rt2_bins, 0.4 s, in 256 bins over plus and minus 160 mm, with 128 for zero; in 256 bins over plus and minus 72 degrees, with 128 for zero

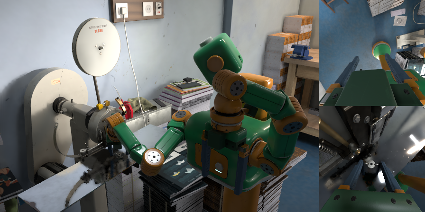R 223 -401 23, -31 -40 -86, -80 60 0, 54. L 336 182 253, 0 0 -100, 0 -100 0, 80. Camera 813 495 656, -63 -69 -37, -74 68 -1

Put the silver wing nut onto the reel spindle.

0 128 127 126 128 128 128 83 128 128 128 128 128 128 0
